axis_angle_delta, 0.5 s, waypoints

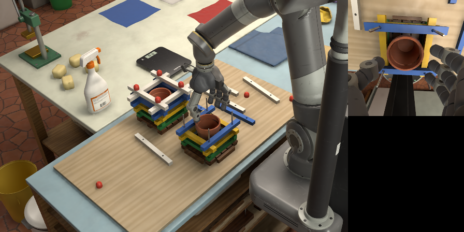R 477 -19 188, 1 1 -100, -1 -100 -1, 82, tips 0 -52 176, 30 51 178, 0 53 178, -30 50 178. Base. Camera -416 905 1244, 58 -50 -64, -70 -71 -9

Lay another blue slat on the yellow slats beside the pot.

position: 9.2 -4.8 6.5; rotation: 1.00 0.02 -0.08 6.1; gripper: 4.5; thumb: 0.0 1.7 0.0; index: 0.0 -2.2 0.0; middle: 0.0 -2.2 0.0; ring: 0.0 -2.2 0.0
base: 0.0 0.0 0.0
